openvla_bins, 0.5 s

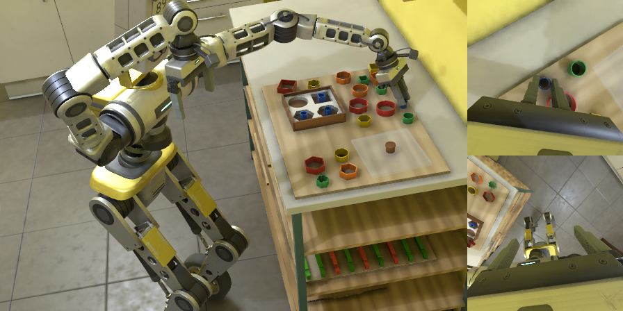R -89 -128 1509, 11 77 62, -52 58 -62, 110. L 533 -177 2058, 45 83 33, -58 56 -59, 24. Base. Camera 1247, -11 -77 -62

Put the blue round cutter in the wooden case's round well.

128 128 128 128 128 128 255 98 103 113 129 136 134 49 128 128 128
